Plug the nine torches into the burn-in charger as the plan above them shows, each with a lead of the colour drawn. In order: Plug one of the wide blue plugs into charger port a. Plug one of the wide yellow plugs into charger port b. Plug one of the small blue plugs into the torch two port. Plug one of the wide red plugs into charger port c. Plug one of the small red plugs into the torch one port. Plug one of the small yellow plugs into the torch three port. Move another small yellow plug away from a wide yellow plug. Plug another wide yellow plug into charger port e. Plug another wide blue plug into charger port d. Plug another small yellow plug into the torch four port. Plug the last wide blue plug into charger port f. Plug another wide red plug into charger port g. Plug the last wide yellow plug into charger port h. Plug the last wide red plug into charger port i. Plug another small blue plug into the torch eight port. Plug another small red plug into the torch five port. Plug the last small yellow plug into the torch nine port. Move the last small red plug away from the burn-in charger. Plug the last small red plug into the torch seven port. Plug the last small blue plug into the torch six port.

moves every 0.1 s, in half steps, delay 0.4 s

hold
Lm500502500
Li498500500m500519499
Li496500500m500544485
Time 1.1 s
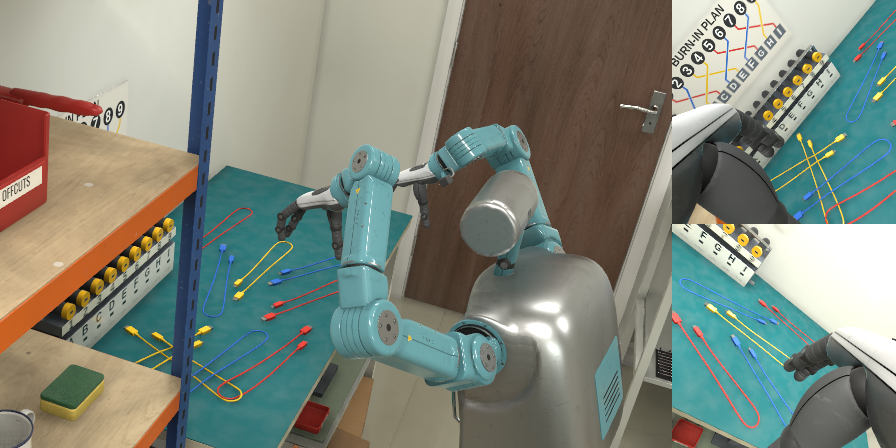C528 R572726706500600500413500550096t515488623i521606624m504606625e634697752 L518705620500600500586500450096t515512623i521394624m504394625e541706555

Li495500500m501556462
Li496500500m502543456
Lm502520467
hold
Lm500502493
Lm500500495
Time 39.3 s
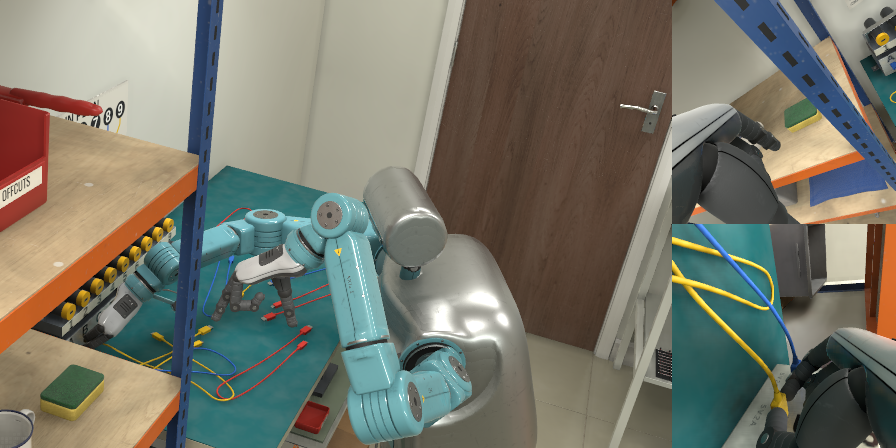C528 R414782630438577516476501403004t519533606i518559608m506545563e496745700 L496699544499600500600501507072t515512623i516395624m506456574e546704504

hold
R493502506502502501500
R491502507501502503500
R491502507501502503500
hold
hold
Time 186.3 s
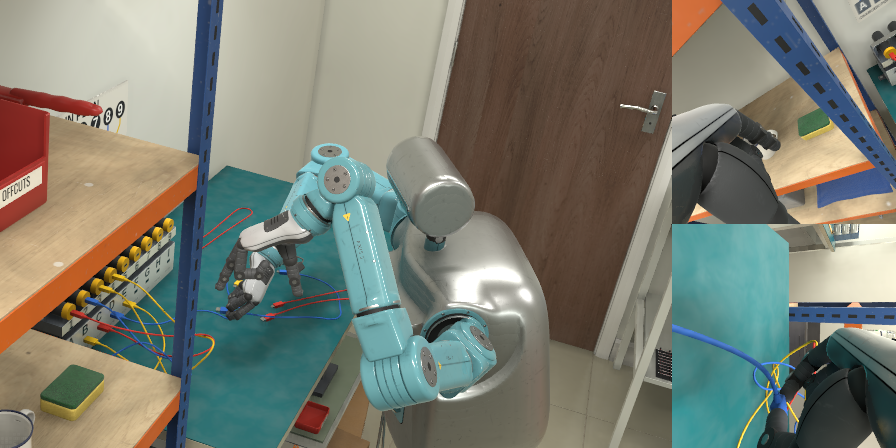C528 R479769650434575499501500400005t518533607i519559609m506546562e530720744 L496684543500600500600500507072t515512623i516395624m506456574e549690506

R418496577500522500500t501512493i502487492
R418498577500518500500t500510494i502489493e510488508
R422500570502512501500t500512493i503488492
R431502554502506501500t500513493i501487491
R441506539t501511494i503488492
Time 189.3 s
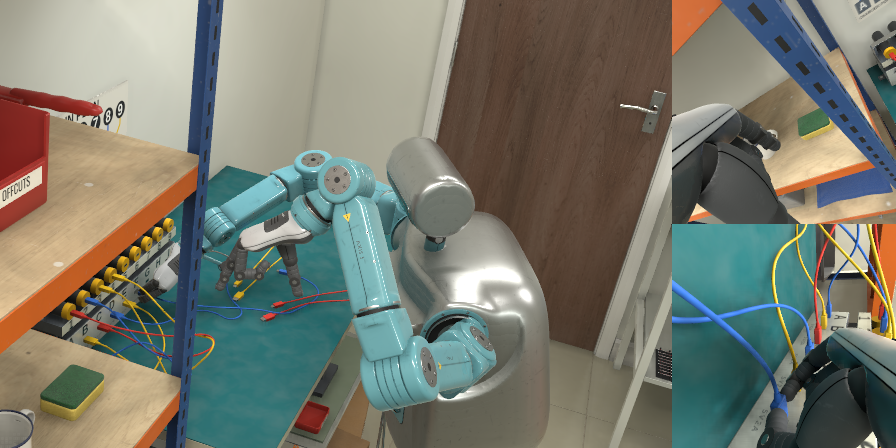C528 R433782679436574520473503404005t519533607i518559608m506546562e521723737 L496684543500600500600500507072t515512623i516395624m506456574e549690506

Rt501511495i502488493
Rt501514493i503486491
R499500502496500500500t501516491i503483489
R501500503490500503500t502518490i504482488
R499500502492500503500
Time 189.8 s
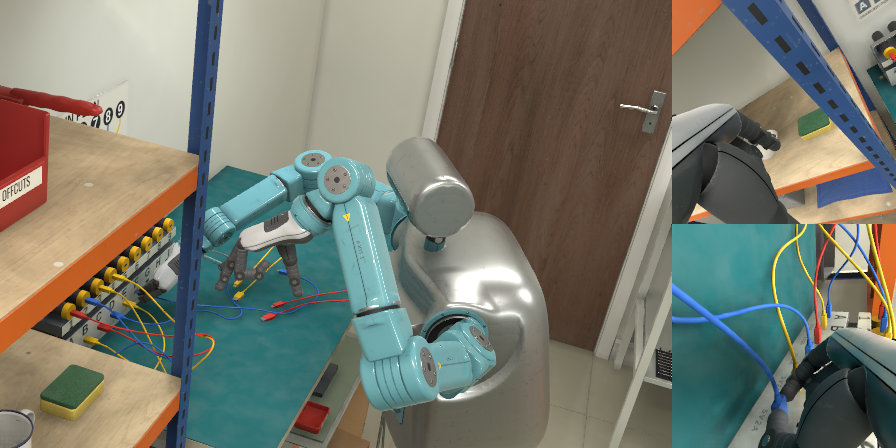C528 R433782679436574520473503404005t518533607i518559608m506546562e521723737 L496684543500600500600500507072t515512623i516395624m506456574e549690506

Rt501514492i502485490
Rt501510495i502489494m500500499
R497502501t501512493i502487492
Rt501514493i502485491m500499500
Rt501516491i502483489
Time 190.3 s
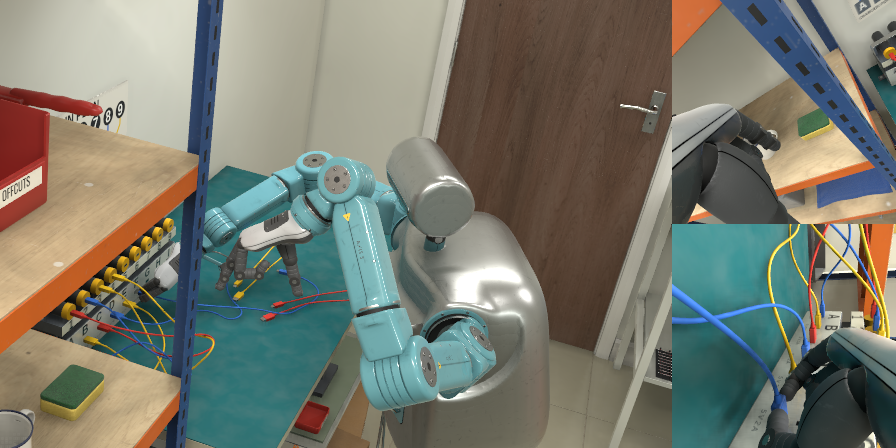C528 R433782679435574517473498404005t518533607i519559608m506546562e522723738 L496684543500600500600500507072t515512623i516395624m506456574e549690506

R497502503t501518490i504482488
R494502504t502520488i505480486
R492502503i504480486
R491502505
R491502505
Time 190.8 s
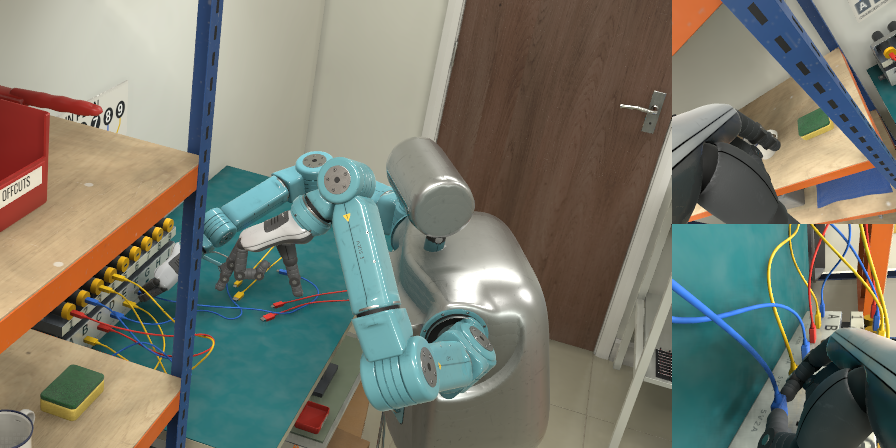C528 R433782679435574517473498404004t518533607i519559608m506545562e522724738 L496684543500600500600500507072t515512623i516395624m506456574e549690506

R489502506
hold
hold
R490504509506500500500
R488504508512498498500
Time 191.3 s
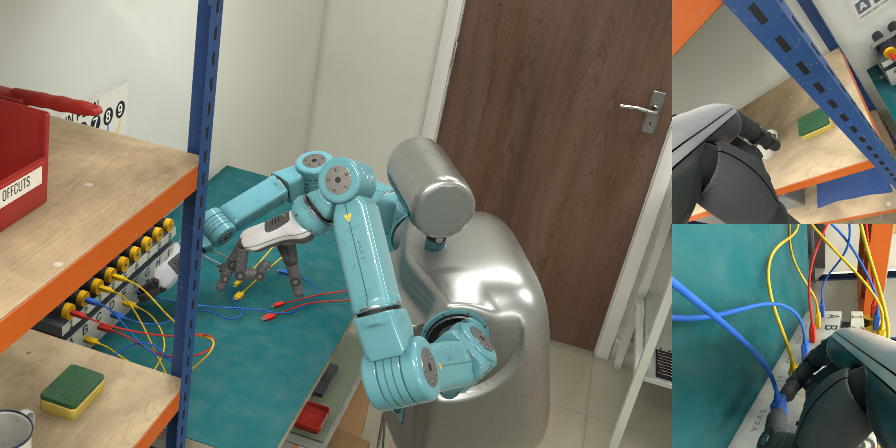C528 R432782679435574517473498404004t519533607i518559608m506545562e522723737 L496684543499600500600501507072t515512623i516395624m506456574e549690506

hold
R487502510504500500500
hold
hold
hold
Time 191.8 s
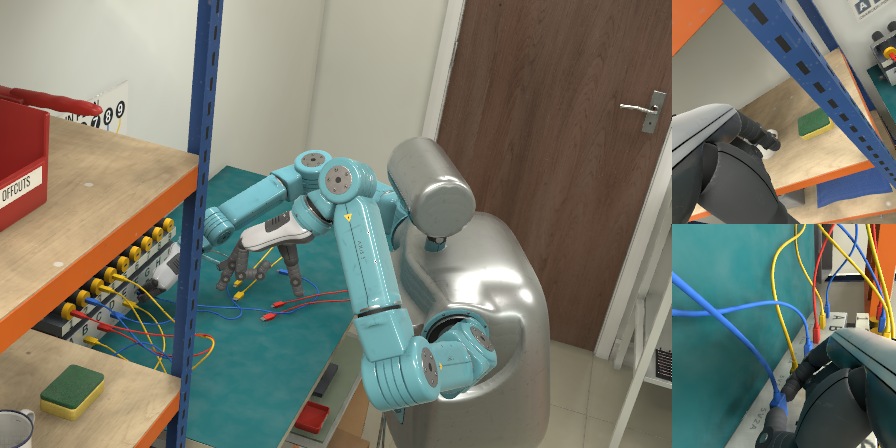C528 R432782679435574519474503403004t520532607i518559608m506545562e521723736 L496684543499600500600501507072t515512623i516395624m506456574e549690506

hold
R488504508504502501500
R486506509506502502500
hold
Rt499520489
R493504508503500499500
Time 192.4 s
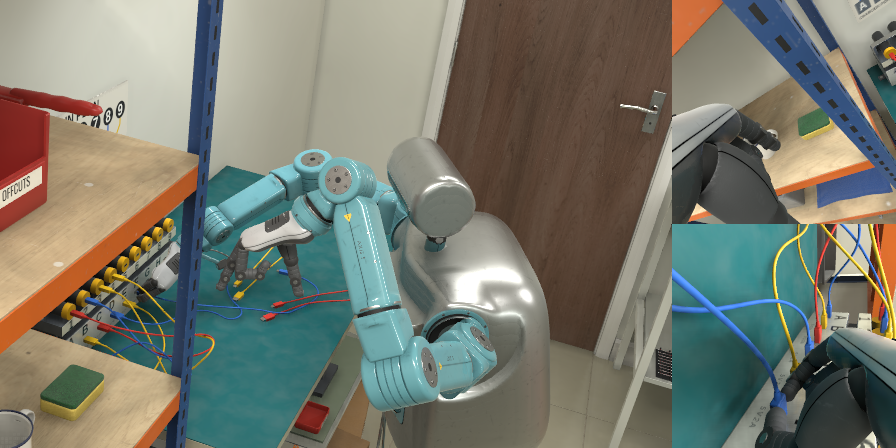C528 R432782679435574520475503403004t520533606i518559608m506545562e520722736 L496684543499600500600501507072t515512623i516395624m506456574e549690506

hold
hold
hold
R491504507
R488504508
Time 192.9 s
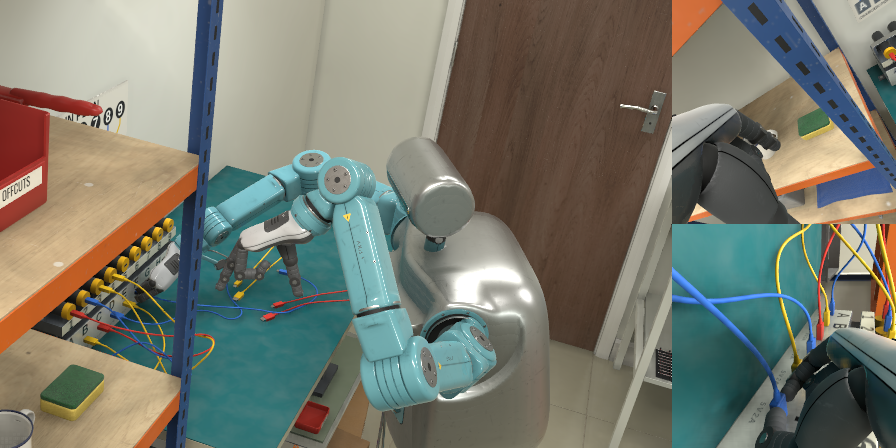C528 R431782680434572522475506403004t520533607i518559608m506545562e520722735 L496684543500600500600500507072t515512623i516395624m506456574e549690506

hold
hold
R495504507
R500504504t498515492i503484491
R500504504t499505497i501494497
Rt500499500i500501500
